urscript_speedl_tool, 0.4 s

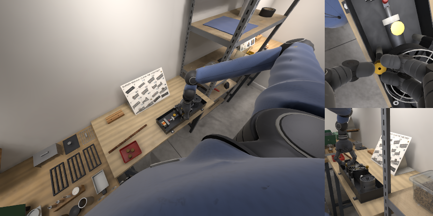R 169 769 471, 0 100 1, -22 -1 98, 8, tips 0 -18 158, 15 12 160, -15 14 161. Base. Head -24 55. Camera 1723, 0 82 57, 100 0 0

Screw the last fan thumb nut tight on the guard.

speedl(in_tool([0.000, 0.002, -0.002, 0.00, -0.01, 0.21]), a=5)
rq_move(255)
set_thumb([0.000, -0.013, 0.005])
set_index([0.000, 0.011, 0.004])
set_middle([0.000, 0.013, 0.004])
set_base([0.000, 0.000, 0.000])
set_head([0.00, 0.00])
